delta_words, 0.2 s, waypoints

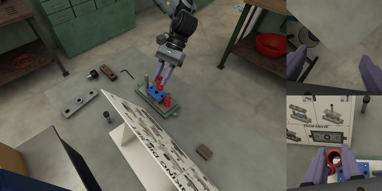R 40 441 410, -41 75 -52, -78 0 62, 27. L 402 320 160, -14 99 -7, 27 11 96, 94. Base. Camera 627, -4 79 61, 100 5 0

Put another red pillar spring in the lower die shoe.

R left 40 up 20 away 70 ccw 7 close 27 L up 1 tipaway 0 B500499500
